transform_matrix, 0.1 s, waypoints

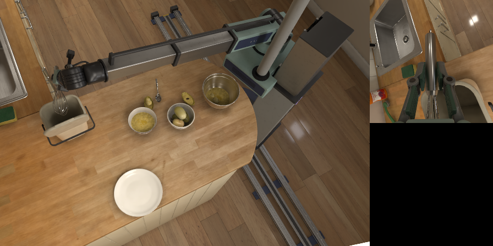R 462 943 236, 67 5 -74, -52 -69 -51, 19. Base. Camera -295 1131 1306, 23 -35 -91, -71 -70 9
matrix: 0.533 -0.518 0.669 0.462 -0.726 -0.686 0.047 0.943 0.435 -0.511 -0.741 0.236; gripper: 0.019
base: 0.000 0.000 0.000

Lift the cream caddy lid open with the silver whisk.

matrix: 0.499 -0.346 0.795 0.462 -0.747 -0.636 0.192 0.929 0.439 -0.689 -0.576 0.296; gripper: 0.000
